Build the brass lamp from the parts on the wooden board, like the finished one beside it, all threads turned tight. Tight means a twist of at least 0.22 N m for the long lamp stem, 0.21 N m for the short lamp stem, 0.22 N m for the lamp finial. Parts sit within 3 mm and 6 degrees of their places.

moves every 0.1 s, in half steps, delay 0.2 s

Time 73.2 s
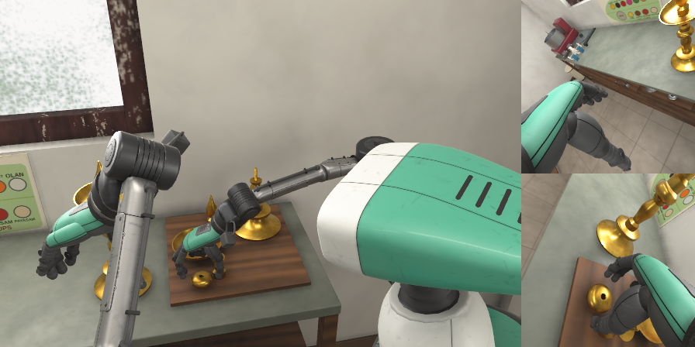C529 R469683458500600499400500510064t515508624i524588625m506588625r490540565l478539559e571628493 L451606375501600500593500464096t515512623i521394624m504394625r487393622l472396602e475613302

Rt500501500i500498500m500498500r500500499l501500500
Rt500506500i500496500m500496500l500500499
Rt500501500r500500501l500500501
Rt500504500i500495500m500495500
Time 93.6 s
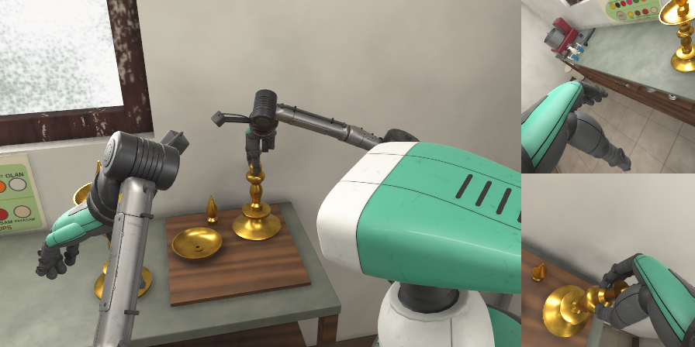C529 R500642515501600500470501595026t516524624i524564626m506565625r490543556l478542551e588625493 L451606376501600500593499464096t515512623i521394624m504394625r487393622l472396602e475612302

R502500496498382502500t499495500i500504500m500506500r500499501l500499501
R500498496498382502500t500498500i500506499m500507500r500499502
R500496498498382502500t500501500i499506498m500506499r500498506l501498505
R502498500498382504500t500505500i500497499m500497499r500498509l501498508
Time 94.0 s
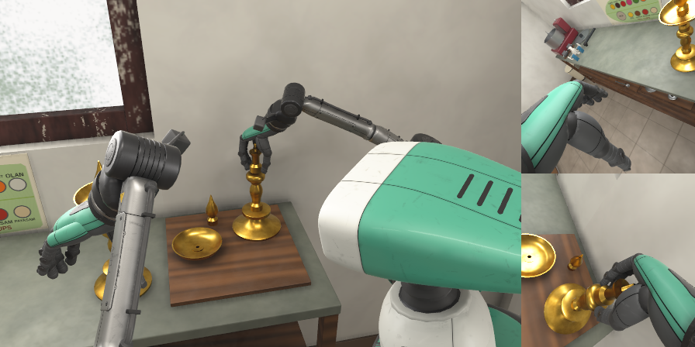C529 R500642514502600499410502543035t515520624i524570626m506571625r490542557l478541552e599626492 L451606375501600500593499464096t515512623i521394624m504394625r487393622l472396602e475612302

R502498502498382504500t500506500i500496500m500495500
R500498502498398504500t500505500i500497501e447488509
R498498500500474502500t500501500m500501500
R500498500502560500500t500504499i500498499m500499499
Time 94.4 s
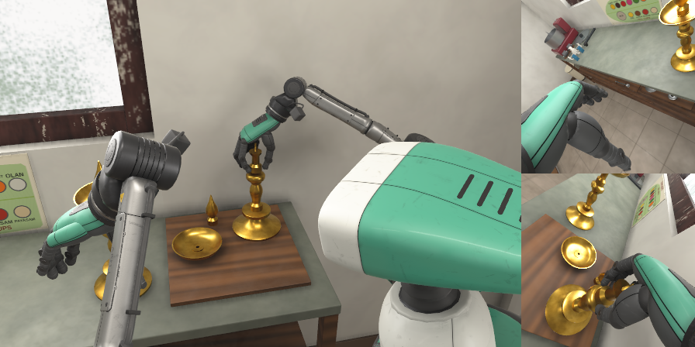C529 R501642514501600500406501465028t515526624i524568625m506569625r490540565l479539559e591626493 L451606376500600500593500464096t515512623i521394624m504394625r487393622l472396602e475612302

R502500498502606500500t500511497i499495498m500496498r500500497l500500498
R500498498502616500500t501516496i499493498m500493498l501500497
R498498500502616500500t503514497r500500497
R498498500502616500500r500500497l501501497
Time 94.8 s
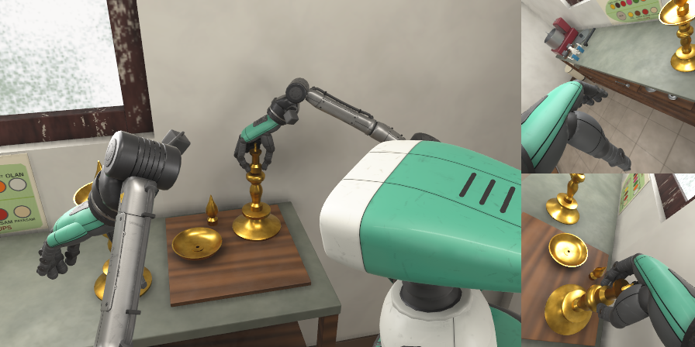C529 R501642514501600500402501521024t514528624i524567625m506568624r490540563l479539558e599626492 L452605375500600500593500464096t515512623i521394624m504394625r487393622l472396602e475612301

R498496500502618500500r500500497
R498496500504618500500t502510498i499495499m500496499l500500499
R498496502504618500500t501503499i500498499m500498499r500500501l500499501e420484509
R500496500504602500500t500499500i500501500m500501500r500500502
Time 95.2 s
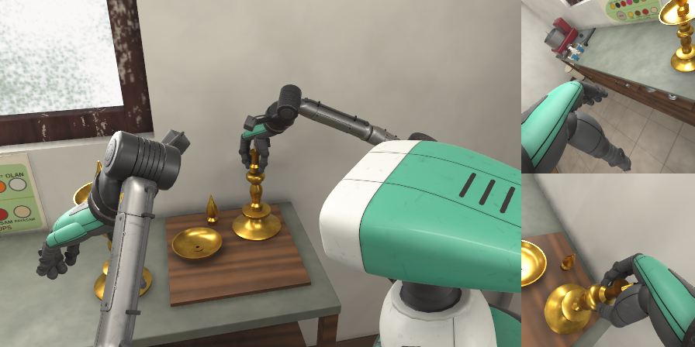C529 R500642514500600499449501586024t514528624i524567625m506568625r490540560l479540555e593626493 L451606375500600500593500464096t515512623i521394624m504394625r487393622l472396602e475612301

R500496500502526498500t500499500i500502500
R500500500500442498500t501499500i500503500m500502500l500500501
R502500502498394498500t501499500m500502500
R504500500498384500500i500501500m500502500
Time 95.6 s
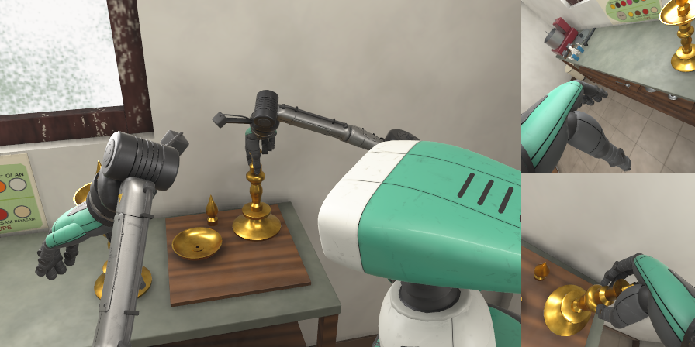C529 R500642514501600500469501595029t514525624i524569625m506569625r490540562l479539556e588624493 L451606375501600500593499464096t515512623i521394624m504394625r487393622l472396602e475612302

R502500498498382502500m500501500
R500498500498382502500i500499500m500499500
R500498500498382502500m500499500
R502498500498382502500t501502500i500500501m500499501r500500504l500500503
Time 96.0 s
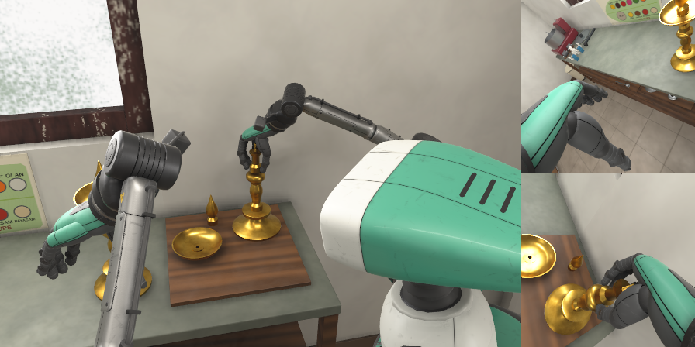C529 R500642514501600500414501552030t514525624i524570625m506571625r490540562l479539557e598626492 L451606375501600500593500464096t515512623i521394624m504394625r487393622l472396602e475612301

R502500500498382502500t501503500i500498501m500496501
R500498500498398502500t501500500i500497500e445492509
R498500500498476502500t500503499i500499499m500499499
R500498500500560500500t500509498i499498499m500498498r500500498l500500498
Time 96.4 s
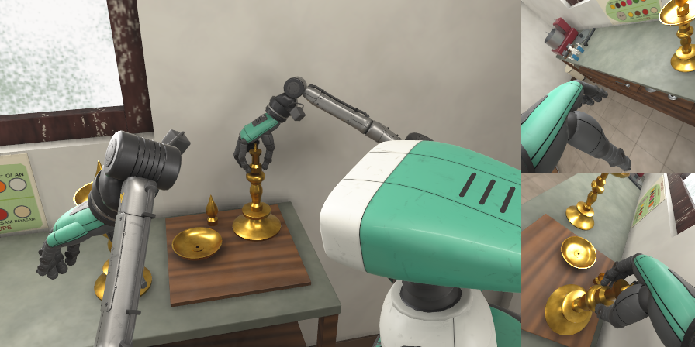C529 R501642514501600500406501465027t516526624i524568625m506568626r490540566l479539559e591625493 L451606375500600500593500464096t515512623i521394624m504394625r487393622l472396602e475612301

R502500498502606498500t500515497i499496499m500496498r500500497l501500497
R500498498502616500500t502514496i499495499
R498498498502616500500t503513497i499494499m500494498r500500497l501501497
R496498498502618500500t504513497i499492499m500493498r500500497
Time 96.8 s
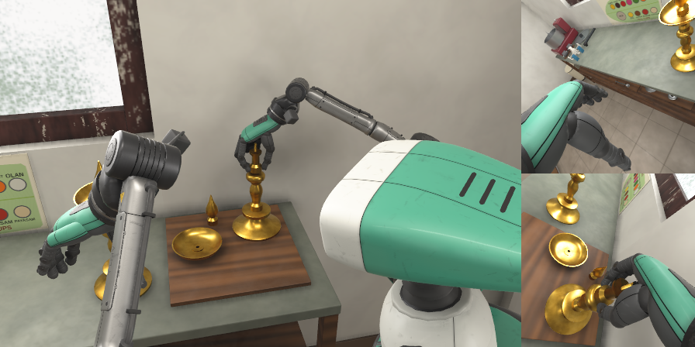C529 R501642515501600500401502511024t513528624i523568625m506567625r490540564l479539557e597626492 L452605376500600500593500464096t515512623i521394624m504394625r487393622l472396602e475612302

R496498500504618500500l500500498
R498498500504618500500t503510498i500495499m500495499r500500498l500500499e439490509 Le498500500
R498498500504618500500t501504499i500499499m500499499r500500501
R498496500504604500500t499500500i500501500m500501500l500500501
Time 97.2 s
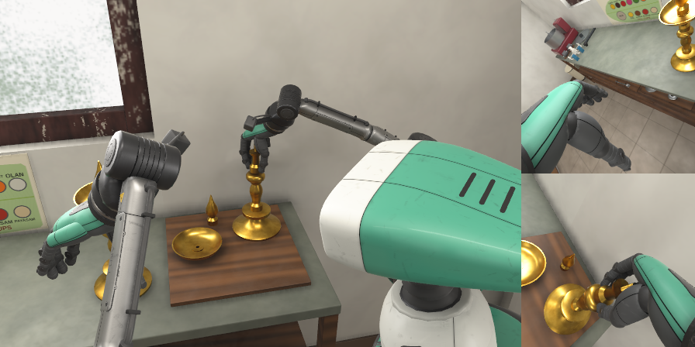C529 R500642515501600499449501586024t514528624i523566625m506566625r491540560l479540554e593625493 L451605375500600500593500464096t515512623i521394624m504394625r487393622l472396602e475612301

R498498500502526500500t500499500i500502500m500502500
R500498500500442500500t501499500i500503500m500503500
R504498500500396500500t501499500i500503500m500503500
R504498500500386500500i500501500
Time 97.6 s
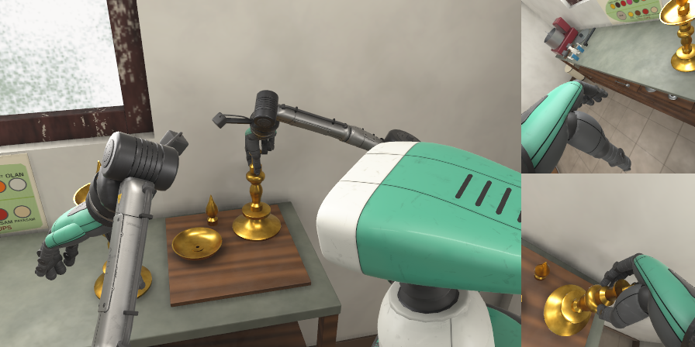C529 R500642515500600499469501595029t514525624i524569625m506569625r491540562l479540555e588625493 L451606375501600500593499464096t515512623i521394624m504394625r487393622l472396602e475612302

R500500498498382500500t500498500m500501500
R500500500498382502500t501498500i500501500r500500502l500500502
R500500500498384502500t501498500l500499502
R502498502498384502500t501503500i500498500m500498500r499500504l500499504
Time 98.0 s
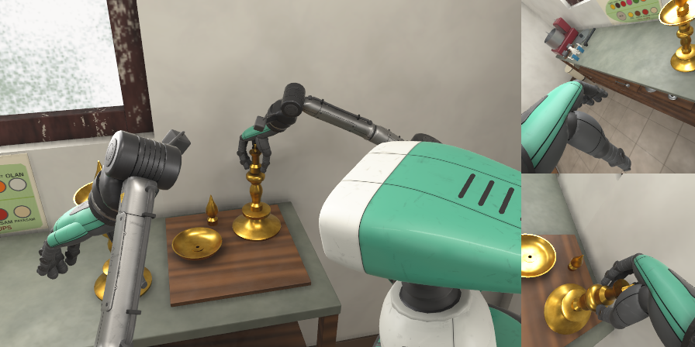C529 R500642514502600500409502542032t514524624i524570625m506571625r491540562l479540556e599626492 L451606375501600500593499464096t515512623i521394624m504394625r487393622l472396602e475612301

R500498500498384502500t501505500i500496500m500496500
R500498500498398502500e442488507 Le498500500
R500500498500474502500t500501500i500501500m500501500
R500498500500558500500t500506499i500499500m500499500r500500499l500501499
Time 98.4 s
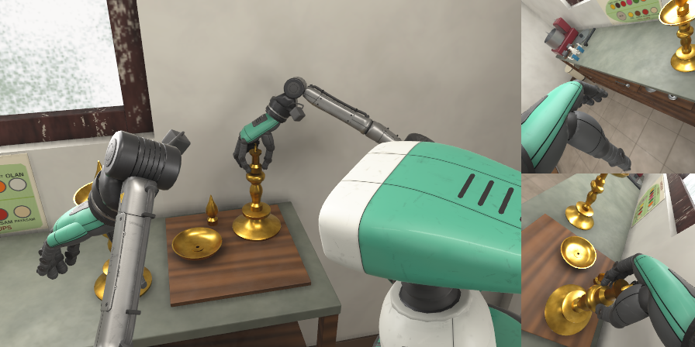C529 R501642514501600500406501465027t515526625i524568625m506568625r490540566l478539560e592626493 L451606375500600500593500464096t515512623i521394624m504394625r487393622l472396602e475612302

R502500500502606498500t500512497i499496499m500496499r500500497l501500497
R500498498502616500500t502515496i499494499m500494498l501501497
R498498498502618500500i499494498r500500497
R496498498502618502500t503514496i499492498m500493498r500500497l501501498
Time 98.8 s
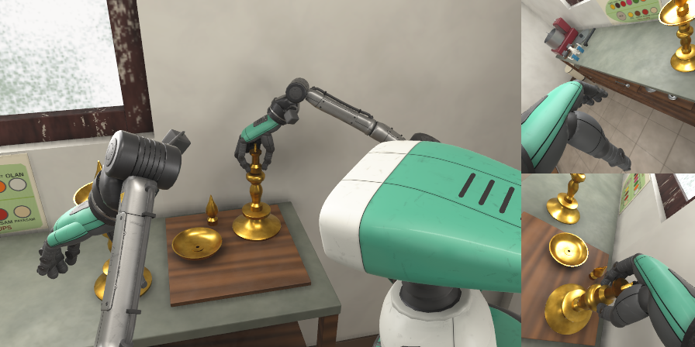C529 R501642515502600500401502511025t513528624i523568625m506568625r490540564l479539558e597626492 L452605376500600500593500464096t515512623i521394624m504394625r487393622l472396602e475612302

R496496498504618500500l500500498
R498496500504618500500t502511497i500494499m500495499e439488509 Le498500500
R498496500504618500500t501504499i500498499m500499499r500500501l500500501
R498496500504602500500t501500500i500501500m500501500
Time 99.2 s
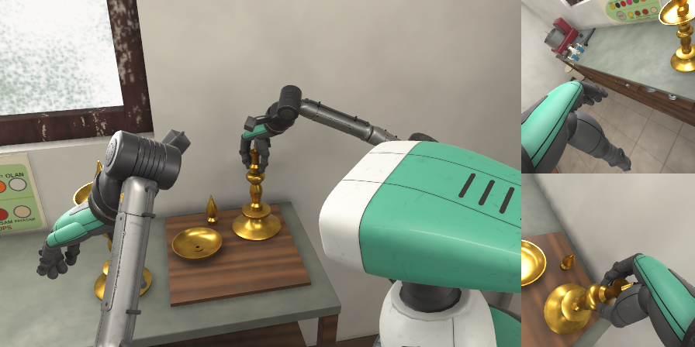C529 R500643514501600499449501586024t513528624i524567625m507567625r490540561l479540555e593625493 L451605375500600500593500464096t515512623i521394624m504394625r487393622l472396602e475612302

R498496500502526500500t500499500i499502500m500502500
R500496500500442500500t501499500i500503500m500502500
R504498502498396500500t501498500i500503500m500502500
R504500500498384500500i500501500m500502500
